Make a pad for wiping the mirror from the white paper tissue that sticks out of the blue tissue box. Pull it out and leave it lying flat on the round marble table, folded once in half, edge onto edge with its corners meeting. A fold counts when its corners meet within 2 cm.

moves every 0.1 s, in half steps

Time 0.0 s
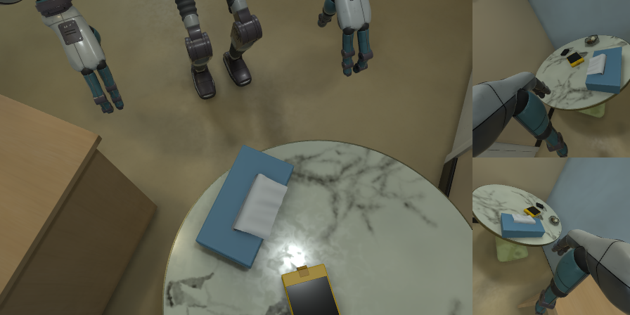C569 R419672365500600500537499407119t521486652i530630654m506630655e312658438 L550673384500600500463500593119t522514652i530370654m506370654e628651477

hold
Li499500500m500502500
Li497500500m500524498
Li495500500m500553482
Li494500499m502565454
Li495500499m503546449
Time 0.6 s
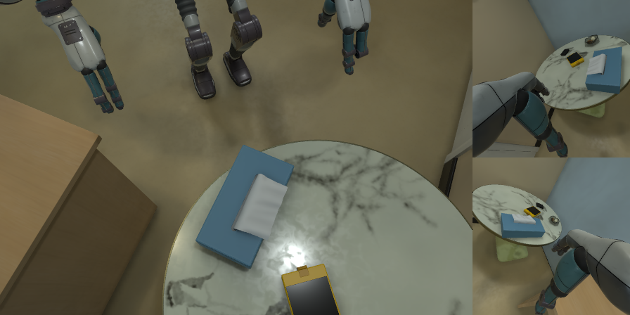C569 R419672365501600500537499407119t521486652i530630654m506630655e312658438 L550673384500600500463500593089t522514652i524373654m507436621e628651477

Li497498499m502520465
hold
Lm500502492
Li500501500m500500494
L497504490501498503500t500497501i500505501
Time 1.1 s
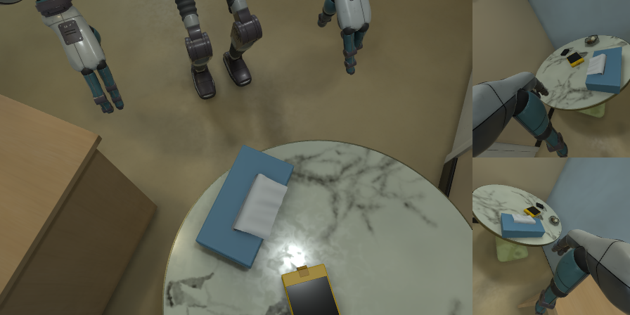C569 R419672365501600500537499407119t521486652i530630654m506630655e312658438 L550673384500600500463500593084t522514652i522373653m508446593e628651477

L494512475501492509500t500493501i500508501
L492522455501486515500t500490501i500509501
L489528439502482520500t500490500i500509500
L486534430503478522500t499490500i499510500
L483536425502476524500t499490500i499510500e472528457
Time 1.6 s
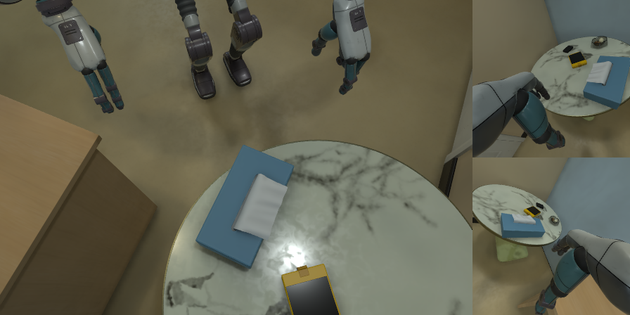C569 R419672365500600500537499407119t521486652i530630654m506630655e312657438 L547680369483599501449490586061t521499653i521388654m508446593e624657469

L483536425500476523500t500489500i500510500e472528459
L483534425500476523500t500489500i500510500e471530461
L483536425500476525500t500489500i500510500e471534462
L483536425500476525500t500489500i500511500
L483538425500476523500t500490500i500511500
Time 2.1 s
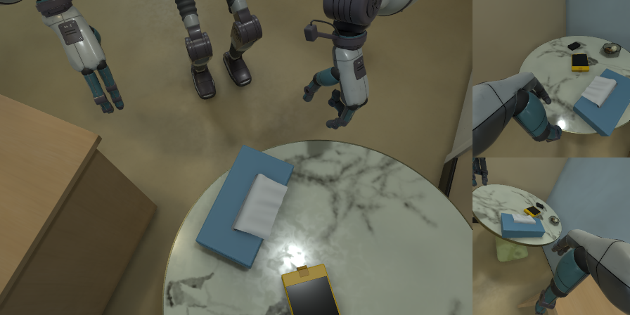C569 R419672365500600500537500407119t521486652i530630654m506630655e312658438 L541689348461592497436475572036t521481653i521405654m508446593e615665457

L483536425500476523500t500491500i501511500
L483536425500476523500t500491500i500504500
L483538427500476523500t500497500i500504500e463530466
L483536427500476525500t501496499i501506499m500500499e462528468
L483536427500476525500t500501500i500501500m500500501e460530467
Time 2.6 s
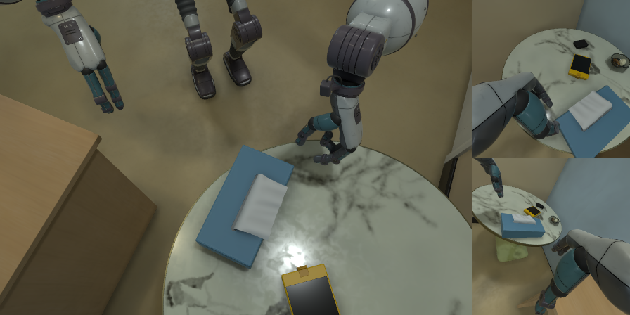C569 R419672365500600500537499407119t521486652i530630654m506630655e312657438 L536699328442581489430457556021t522472653i523415654m508446592e605674447

L483538427500474523500t500498500i500500501m500500501e457530466
L481538426500474523500t500494499i500505499m500500499
L481538426500476525500t500499500i500501500m500499500
L483538427500476525500t500499500i500502500m500499500
L482536428500476523500t500501501i500497501m500500501
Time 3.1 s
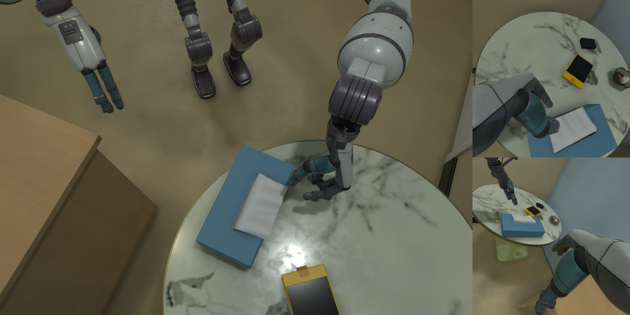C569 R419672365500600500537500407119t521486652i530630654m506630655e312657437 L530709307428566476431439540019t521470653i523415655m508445593e591682437

L483534433501476522500
L485528444501480517500e460510476
L488520460500486513500
L495508477499490508500
hold
